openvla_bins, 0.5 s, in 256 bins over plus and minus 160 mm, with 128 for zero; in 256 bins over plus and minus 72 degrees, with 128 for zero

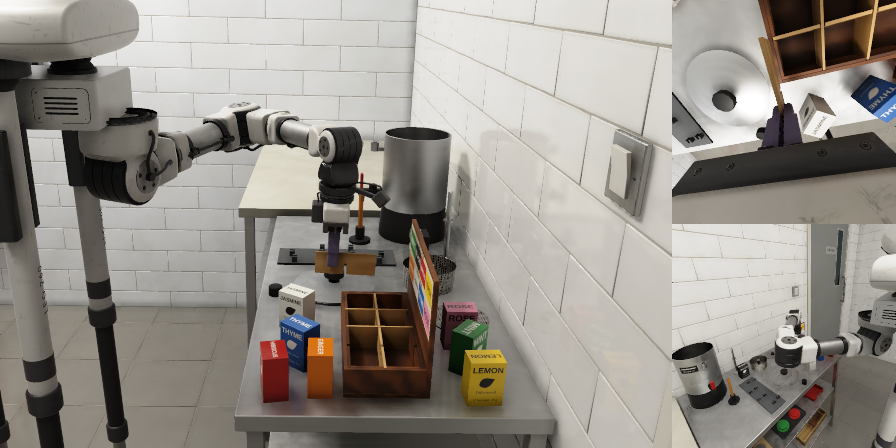R -6 67 1254, -6 94 34, 1 34 -94, 3. Base. Camera 607, 2 -94 -34

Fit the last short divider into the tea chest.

159 156 29 128 127 130 0 128 128 128
